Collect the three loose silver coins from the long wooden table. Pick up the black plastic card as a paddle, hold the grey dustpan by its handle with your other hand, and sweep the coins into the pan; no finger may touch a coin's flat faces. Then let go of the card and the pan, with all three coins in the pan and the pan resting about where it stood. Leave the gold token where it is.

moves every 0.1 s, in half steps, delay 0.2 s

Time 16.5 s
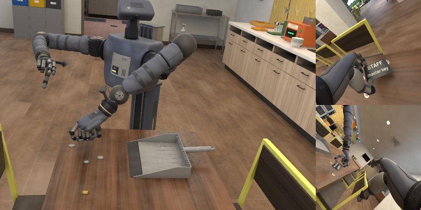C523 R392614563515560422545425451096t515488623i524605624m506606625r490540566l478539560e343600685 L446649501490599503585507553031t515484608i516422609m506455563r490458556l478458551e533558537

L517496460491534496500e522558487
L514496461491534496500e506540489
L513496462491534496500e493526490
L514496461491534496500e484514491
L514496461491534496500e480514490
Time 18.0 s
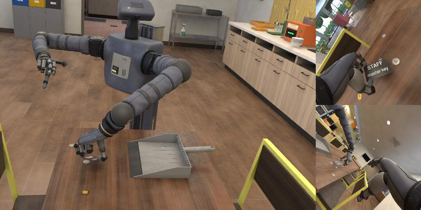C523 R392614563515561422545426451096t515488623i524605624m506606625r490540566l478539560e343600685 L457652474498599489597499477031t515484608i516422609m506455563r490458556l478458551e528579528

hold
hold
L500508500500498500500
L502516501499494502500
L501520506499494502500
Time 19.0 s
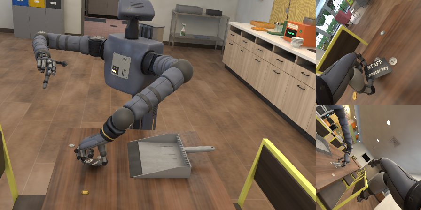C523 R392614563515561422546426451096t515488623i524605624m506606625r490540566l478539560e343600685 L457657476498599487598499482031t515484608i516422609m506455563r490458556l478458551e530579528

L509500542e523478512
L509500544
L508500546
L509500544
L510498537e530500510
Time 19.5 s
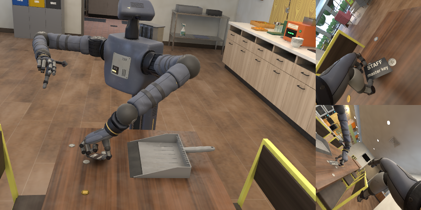C523 R392614563515561422546426451096t515488623i524605624m506606625r490540566l478539560e343600685 L460657487498599487598499482031t515484608i516422609m506455563r490458556l478458551e537574531

L506494529
L502482511
L499468494
L494458475500496500500
L489458462500492500500
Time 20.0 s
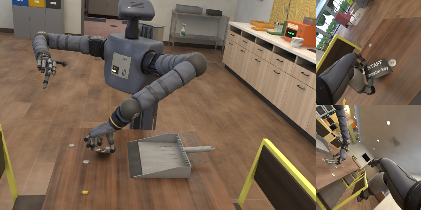C523 R392614563515561422546426451096t515488623i524605624m506606625r490540566l478539560e343600685 L461656495498599487598499482031t515484608i516422609m506455563r490458556l478458551e543572534

L483472440500484500500
L478488423500474500500
L475496414500468500500e447514480
L475498414500468500500e444518481
L478506429500474500500e455524484
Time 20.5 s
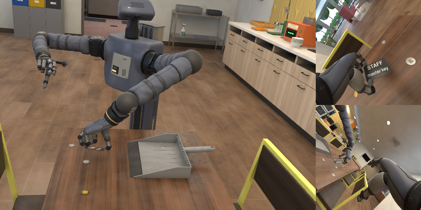C523 R392614563515561422546426451096t515488623i524605624m506606625r490540566l478539560e343600685 L458647482500599487600499495031t515484608i516422609m506455563r490458556l478458551e537570533

L484512448499480502500e466526485
L494520471e480520490
L498522489498496499500e492516494
L500514500e500508497
L502504501e503502500
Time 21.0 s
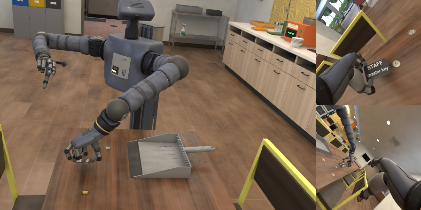C523 R392614563515561422546426451096t515488623i524605624m506606625r490540566l478539560e343600685 L453650465502599488599500516031t515484608i516422609m506455563r490458556l478458551e526576528

Le503498502
hold
hold
L498508499
L498516499500502500500e491504498
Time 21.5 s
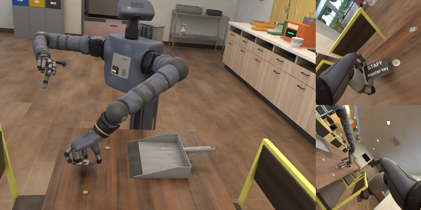C523 R392614563515561422546426451096t515488623i524605624m506606625r490540566l478539560e343600685 L453652465503599487599499516031t515484608i516422609m506455563r490458556l478458551e526577528

L500522500e484498498
L500524500e483494500
L498518509
L498510519
L499502532e519492504
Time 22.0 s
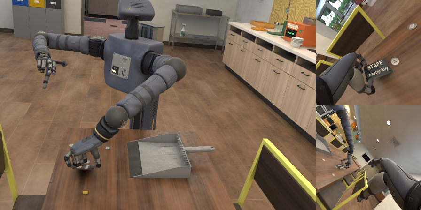C523 R392614563515561422546426451096t515488623i524605624m506606625r490540566l478539560e343600685 L453656465503599488599499515031t515484608i516422609m506455563r490458556l478458551e523577528

L497500538e524492505
L494498545e522486507
L494500551e518480509
L492500554e516480509
L492500554e514482508
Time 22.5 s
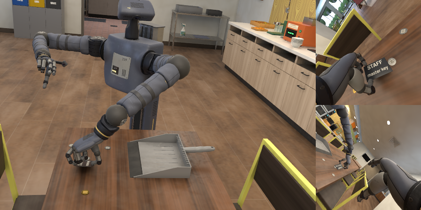C523 R392614563515561422546426451096t515488623i524605624m506606625r490540566l478539560e343600685 L452657474503599487599499516031t515484608i516422609m506455563r490458556l478458551e527575529

L493498550
L496498542
L496488525
L498474509
L501456498
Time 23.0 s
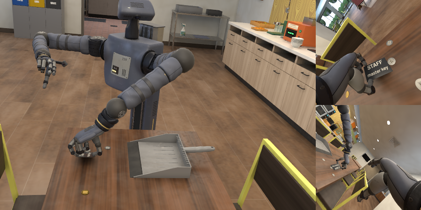C523 R392614563515561422546426451096t515488623i524605624m506606625r490540566l478539560e343600685 L450657487503599487599499516031t515484608i516422609m506455563r490458556l478458551e530568532

L501444496503500500500
L499446504508496503500
R502500501 L498458516515492506500e522500507
R511500496 L496474525523488510500e523510502
R522500491498500499500 L496484529526486512500
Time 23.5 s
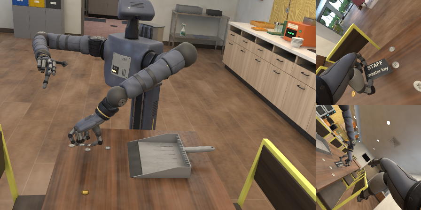C523 R392614563515561422546426451096t515488623i524605624m506606625r490540566l478539560e343600685 L450646488502599490599500517031t515484608i516422609m506455563r490458556l478458551e533564534

R534504485 L493490532528484513500
R540504483498500499500 L495490534529484512500
R544502481497500498500 L495490534529484512500
R546502482497500498500 L495490534528484513500
R546502482497500498500 L495490534529484514500
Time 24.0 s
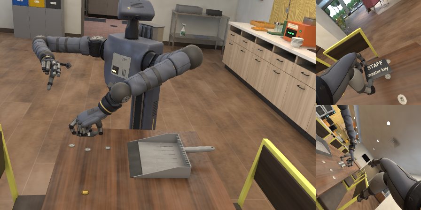C523 R399614560516560421545425452096t515488623i524605624m506606625r490540566l478539560e342606679 L448641498491599513595504531031t515484608i516422609m506455563r490458556l478458551e539566535

R546502482497500498500 L495490534530484513500e529524502
R546504482498500496500 L496492535529484512500e529524502
R546504482 L496492535528484513500
R548504483497500498500 L494490535528484513500
R549502482 L495492536528484513500
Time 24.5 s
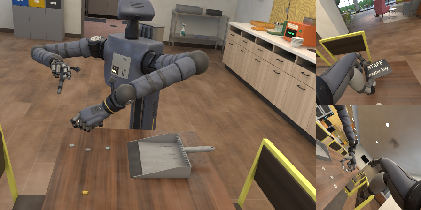C523 R411615555517557420543422454096t515488623i524605624m506606625r490540566l478539560e344617668 L446638508476590537588505546031t515484608i516422609m506455563r490458556l478458551e546571536

R546502482497500498500 L495492536528482513500e532530507
R544502481497500498500 L496492535529484512500e528530506
R546504482497500498500 L496492535529484512500
R546504482 L494492535528484513500
R536502485498500499500 L496494529523488512500
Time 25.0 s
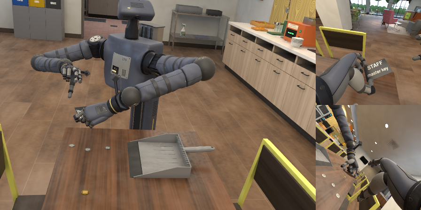C523 R424616550519555419541420456096t515488623i524605624m506606625r490540566l478539560e349626655 L444635518458573553579501561031t515484608i516422609m506455563r490458556l478458551e553577537

R527502490498500499500 L499496522517492508500
R514502495 L499498512509494504500
hold
hold
hold
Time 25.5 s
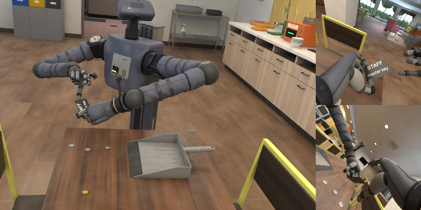C523 R433616546519554418540419457096t515488623i524605624m506606625r490540566l478539560e354632646 L443633525446559561573496569031t515484608i516422609m506455563r490458556l478458551e558581539

R504508488
R508516476
R510520467 L500500500
R509522464
R508522466
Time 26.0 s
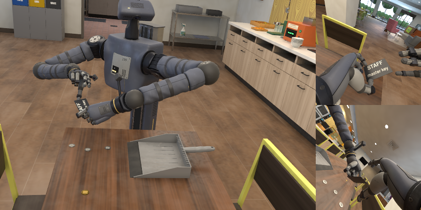C523 R434618543519554418540419457096t515488623i524605624m506606625r490540566l478539560e356633644 L442633525446558561572496569031t515484608i516422609m506455563r490458556l478458551e558581539

R507520470
R505516476
R503510482
R502504491
hold
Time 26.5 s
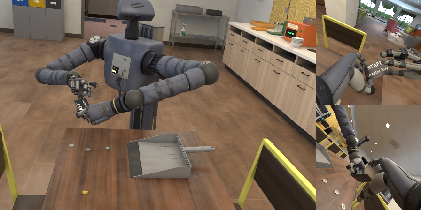C523 R436624535519554418540419457096t515488623i524605624m506606625r490540566l478539560e361637639 L442633525446558561572496569031t515484608i516422609m506455563r490458556l478458551e558581539

Lt501493498
R499500502
Rt500504501i500493501m500496500
Rt500505501i500492501m500495500
Rt500504501i500493501m500495500
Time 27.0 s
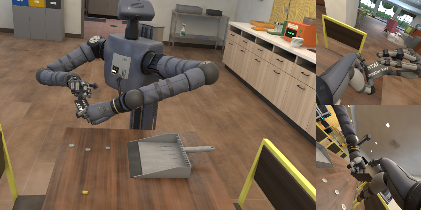C523 R436625534519554418540419457096t515488623i524605624m506606625r490540566l478539560e361638638 L442633525446558561572496569031t516484608i516422609m506455563r490458556l478458551e558581539

Rt500507501i500495500m500495500
Rt500506500i500495500m500495500
Rm500495500
Rt500504500i500496500m500495500
Rt500505500i500495500m500495500
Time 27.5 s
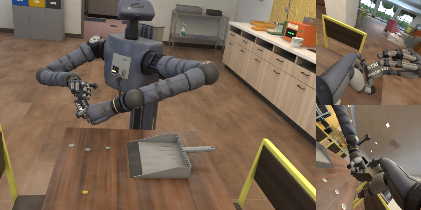C523 R436625534519554418540419457085t515496625i524594626m506599625r490540566l478539560e361638639 L442633525446558561572496569031t516484608i516422609m506455563r490458556l478458551e558581539

Rt500506500m500495500
Ri500496500m500495500
Rt500505500i500495500m500495500
Rt500505500m500495500
Rt500505500i500495500m500495500
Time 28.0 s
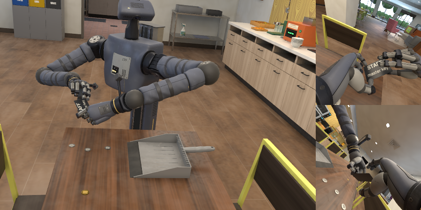C523 R436625534519554418540419457071t515504624i523588625m506591625r490540566l478539560e361638639 L442633525446558561572496569031t516484608i516422609m506455563r490458556l478458551e558581539

Rt500505500i500495500m500495500
Rt500504500i500495500m500495500
Rt500504500i500495500m500495500
Rt500504500i500495500m500495500
Rt500504500i500495500m501495500
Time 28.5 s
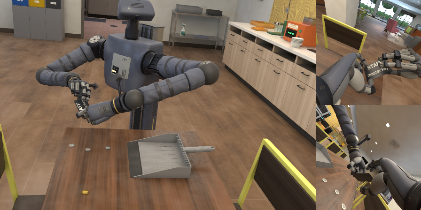C523 R436625534519554418540419457056t515511624i523581625m506584625r490540566l478539560e361638639 L442633525446558561572496569031t516484608i516422609m506455563r490458556l478458551e558581539

Rt500504500i500495500m501495500
Rt500504500i500495500m500495500
Rt500504500i500495500m500495500
Rt500504500i500495500m500495500
Rt500504500i500495500m500495500
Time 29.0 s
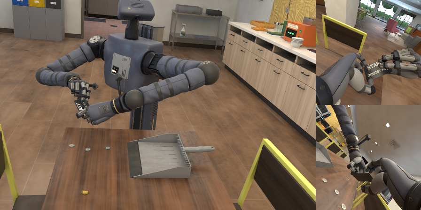C523 R436625534519554418540419457043t515516624i523573626m507576625r490540566l478539560e361638639 L442633525446558561572496569031t516484608i516422609m506455563r490458556l478458551e558581539

Rt500504500i500495500m500495500
Rt500504500i500495500m500495500
Rt500504500i500495500m500495500
Rt500505500i500494500m500495500
Rt500505500i500494500m500495500
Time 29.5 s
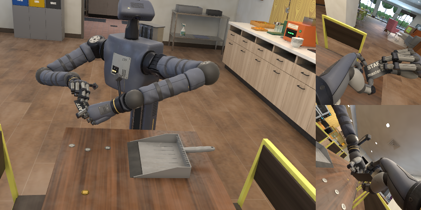C523 R436625534519554418540419457030t515522624i523566626m506568625r490540566l478539560e361638639 L442633525446558561572496569031t516484608i516422609m506455563r490458556l478458551e558581539

Rt500505500i500494500m500495500
Rt500505500i500494500m500495500
Rt499505500i500494500m500495500
Rt499505500i500494500m500495500
Rt500505500i500495500m500495500 Lt499494499
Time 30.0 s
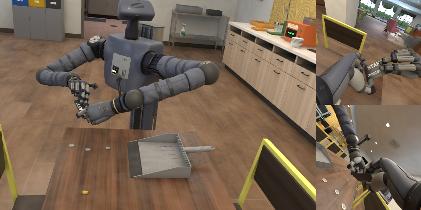C523 R436625534519554418540419457015t516529624i524557626m506561625r490540566l478539560e361638639 L442633525446558561572496569031t516484608i516422609m506455563r490458556l478458551e558581539

Rt500505500m500495500
Rt500505500m500494500
Rt500505500
Rt500506500
Rt501511496i498492497m499496497r500500499l501500498
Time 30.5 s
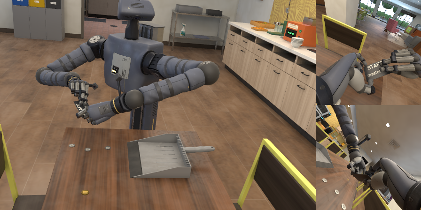C523 R436625534519554418540419457001t515536625i524551626m506553626r490540566l478539560e361638639 L442633525446558561572496569031t515484608i516422609m506455563r490458556l478458551e558581539

Rt502521491i496486494m499491494r500500497l501500497
Rt504529485i494481492m498486491
Rm499488493r500500497l501500497
Rm498487493r500500497
Rt503529486m498489494l501501497
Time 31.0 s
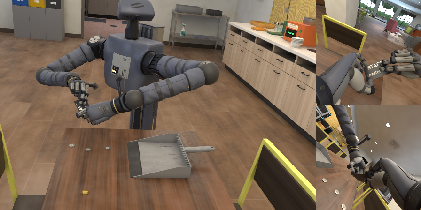C523 R436625534519554418540419457000t515539624i524550626m507550624r490540564l479539558e361638639 L442633525446558561572496569031t515484608i516422609m506455563r490458556l478458551e558581539

Rr500500497
hold
Rt503530485r500501497l500500498 Lt501495499i501504499
Lt500498500i500501500
Lt500501501i500499501
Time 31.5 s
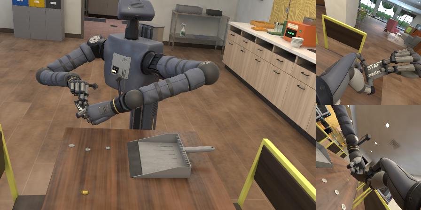C523 R436624534519553418540419457000t515538624i525548625m505549624r490540560l479540554e361638639 L442633525446558561572496569031t515484608i516422609m506455563r490458556l478458551e558581539

Rr500501498l500501498 Lt499506506i499493508m500501503r500501502l500501501
Lt499508510i499492511m500501506r500503503l501503503
Lt500507508i500494508m500502508r500502506l500501504
Rm499487493r499502499l500501499 Li500497504m500501507r500501504l500501503
Lt500501501m500500505r500500503l500499504
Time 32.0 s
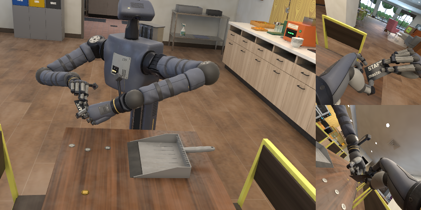C523 R436625534519554418540419457000t515539624i525548625m505550625r490541557l479541552e361638639 L442633525446558561572496569037t514488614i515417616m506456566r490459557l478459552e558581539

Lt500501501r500500502l501501504
Lt500501501m500500502r500500502l501501504
L500498500m500500501r500500502
L504494495t500501500r500500502
L509490492r500500502
